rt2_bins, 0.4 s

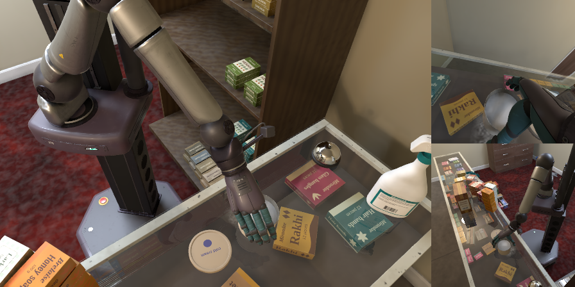R 248 557 59, -8 32 -95, 91 40 5, 96, tips 15 -24 116, 21 117 117, 4 117 119, -13 117 115, -28 113 96. Camera 640 510 760, -64 -11 -76, -17 99 0

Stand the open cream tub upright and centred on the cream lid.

0 128 128 128 128 128 128 13 128 143 135 128 112 135 128 112 134 128 113 133 128 113 137
